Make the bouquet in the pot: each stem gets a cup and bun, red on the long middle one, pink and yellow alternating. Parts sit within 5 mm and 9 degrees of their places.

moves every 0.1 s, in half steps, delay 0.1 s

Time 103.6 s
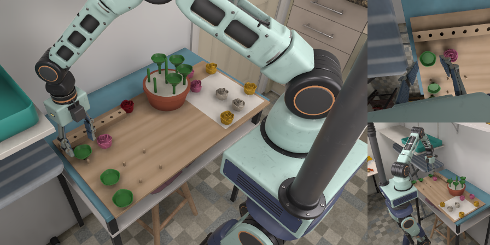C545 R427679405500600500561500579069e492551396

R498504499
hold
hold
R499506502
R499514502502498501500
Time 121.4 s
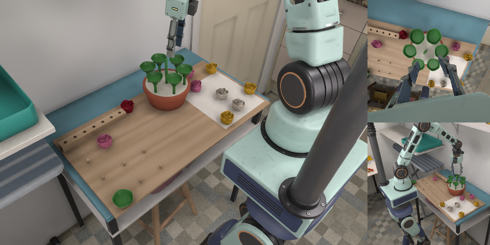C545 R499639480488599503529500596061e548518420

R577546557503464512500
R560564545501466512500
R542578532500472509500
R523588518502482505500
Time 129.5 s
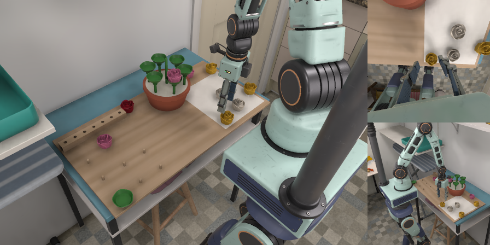C545 R542675450498600501551500586061e554521426

R504514500499506497500
hold
R500500500
hold
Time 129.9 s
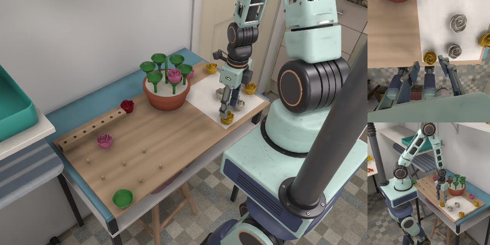C545 R544679449500600500556500583061e551524429

R500502500
R500510504
R501518507
R502530505
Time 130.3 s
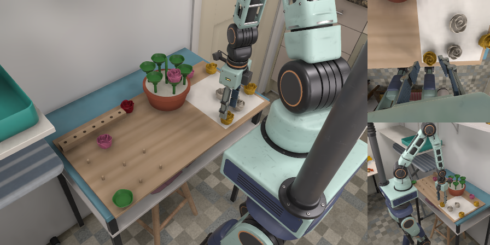C545 R544680450500600501556500583061e551525430

R501538503
R502536501
R500526500
R500512500
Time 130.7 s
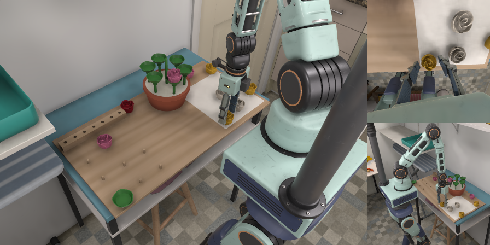C545 R544688451500600500556500583061e549531437

hold
hold
R501500498500500500478
hold
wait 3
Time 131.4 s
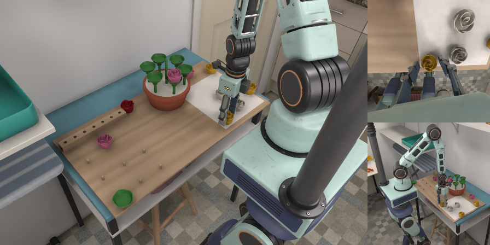C545 R544689450500600500556500583061e548532438

hold
hold
hold
hold
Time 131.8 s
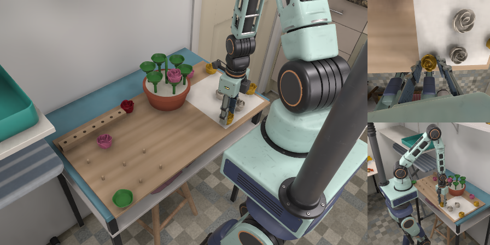C545 R544689450500600500556500583044e548532438

hold
R499494502
R499480502500502500500
R493456505500510500500
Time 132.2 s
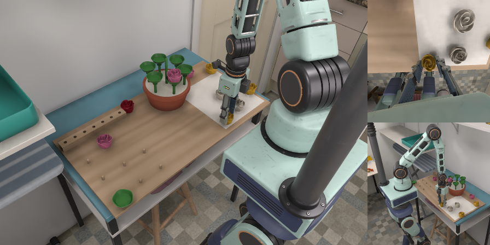C545 R544688450500600500556500583041e548532438

R480430515500520500500
R467414526500526500500
R455412534500528500500
R448414539498530499500
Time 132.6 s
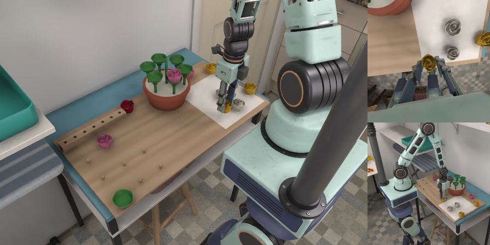C545 R540674454500600501566500575040e550522426

R442416545498532499500
R437420547500532500500
R433422550500532500500
R433428552500532500500
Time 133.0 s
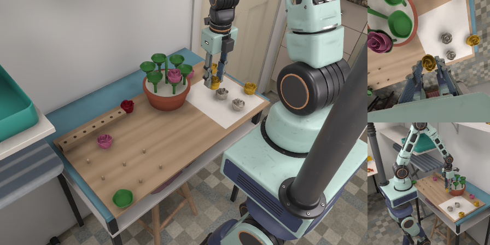C545 R528656462500600500582500557040e547516414

R431434555501534498500
R433448552503536499500
R434464548502538501500
R451490536500534500500
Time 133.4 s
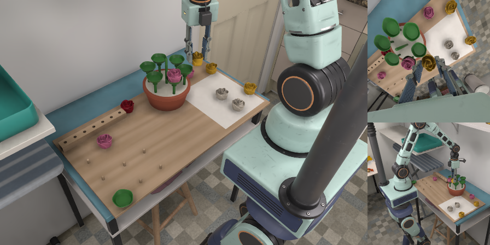C545 R513641474501600500594499534040e542516412

R471512524500524500500
R487518509502512501500
hold
hold
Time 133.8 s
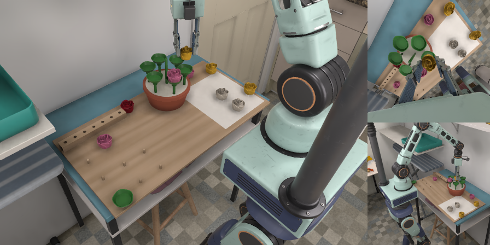C545 R506642479501600500599499516040e536520416

R502500501
hold
hold
R500510496
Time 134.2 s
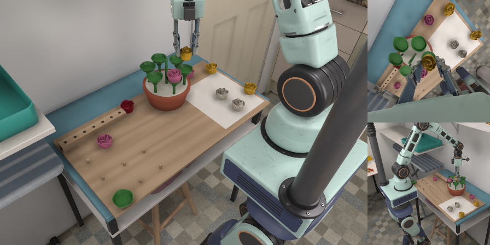C545 R506642479500600500599500516040e536520416

R499520493
R499534493
R499542493
R498542495
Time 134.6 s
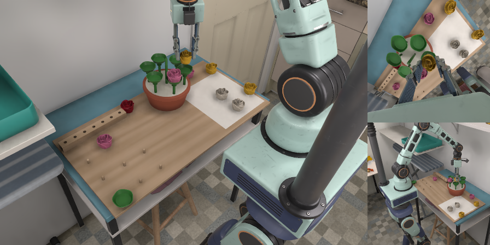C545 R506646478500600500599500516040e535521417

R499532497
R501524498
R502516501500502500515
hold
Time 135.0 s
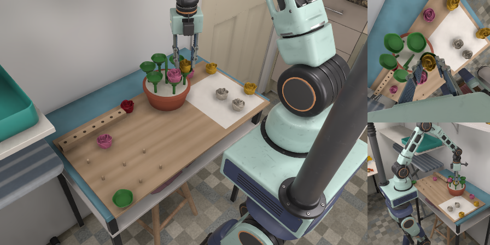C545 R505653477500600500599500516040e533524420

R500504500
hold
hold
hold
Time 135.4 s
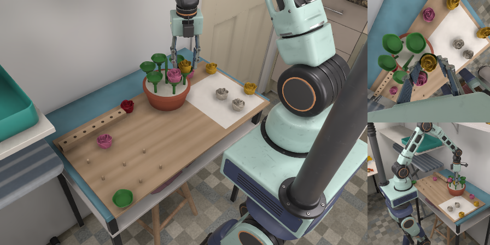C545 R505655477500600500599500515055e532525420

R500486500
R500470500
R501452503500498500500
R505446509500494500500
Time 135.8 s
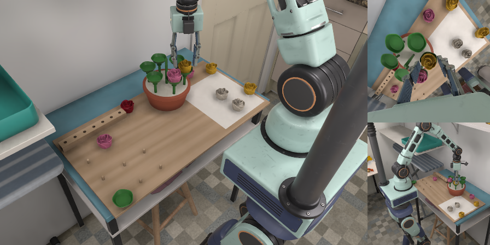C545 R505652477500600500599500515055e533523419

R521456530500488500500
R536472558500482500505
R547500576497480501500
R554526586498480499500
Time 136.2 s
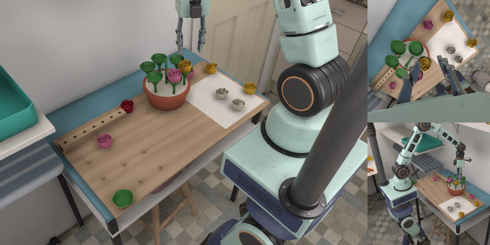C545 R511642486500600500597500526058e538521418

R555542587500482500500
R553550584502482501500
R551556578502482501500
R548562575502484501500
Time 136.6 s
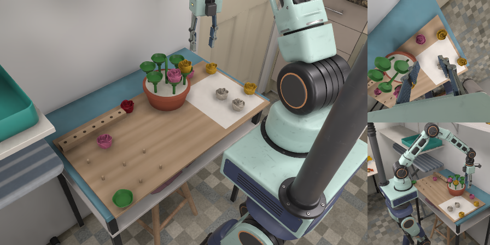C545 R523651504500600500592500539060e541530433

R545572571502484501500
R542576565502484501500
R535580555501484498500
R525578541503486499500
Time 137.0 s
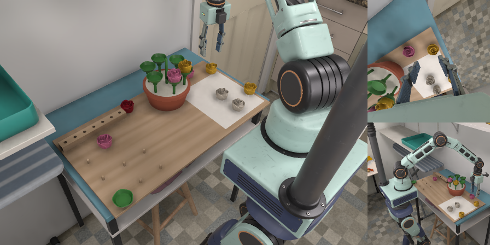C545 R532667520500600499587501550060e545545448

R514562522502490501500
R505538509
R501516503503498499500
hold
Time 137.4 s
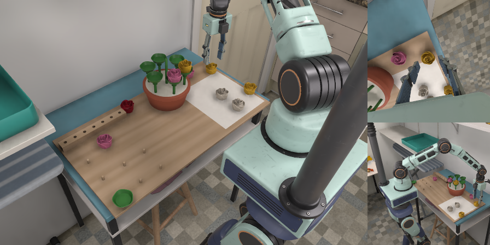C545 R535679524500600499583501555060e547556455

hold
R500500500
R500502500
R497510501
